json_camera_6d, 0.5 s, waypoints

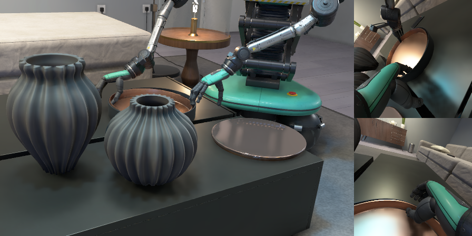R -262 -63 1481, -25 97 -5, -96 -25 -15, 31, tips 16 26 123, 21 72 125, 4 72 125, -12 73 122, -28 75 109. L 120 -61 1514, -7 95 29, 99 5 9, 89, tips 15 -6 125, 21 -108 123, 4 -110 124, -12 -106 121, -28 -93 108. Camera 810, 5 -93 -37
{"right": {"position": [-0.262, -0.063, 1.481], "rotation": [0.159, -0.009, -0.987, -0.956, -0.252, -0.151], "gripper": 0.031, "thumb": [0.016, 0.026, 0.123], "index": [0.021, 0.072, 0.125], "middle": [0.004, 0.072, 0.125], "ring": [-0.012, 0.073, 0.122], "little": [-0.028, 0.075, 0.109]}, "left": {"position": [0.120, -0.061, 1.514], "rotation": [-0.077, -0.294, 0.953, 0.995, 0.045, 0.094], "gripper": 0.089, "thumb": [0.015, -0.006, 0.125], "index": [0.021, -0.108, 0.123], "middle": [0.004, -0.110, 0.124], "ring": [-0.012, -0.106, 0.121], "little": [-0.028, -0.093, 0.108]}}

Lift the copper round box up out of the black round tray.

{"right": {"position": [-0.259, -0.059, 1.485], "rotation": [0.156, -0.005, -0.988, -0.952, -0.266, -0.149], "gripper": 0.007, "thumb": [0.017, 0.044, 0.118], "index": [0.021, 0.072, 0.125], "middle": [0.004, 0.072, 0.125], "ring": [-0.012, 0.073, 0.122], "little": [-0.027, 0.075, 0.109]}, "left": {"position": [0.105, -0.058, 1.514], "rotation": [-0.079, -0.293, 0.953, 0.996, 0.022, 0.089], "gripper": 0.031, "thumb": [0.017, -0.028, 0.121], "index": [0.021, -0.081, 0.127], "middle": [0.004, -0.086, 0.126], "ring": [-0.012, -0.091, 0.122], "little": [-0.028, -0.094, 0.107]}}
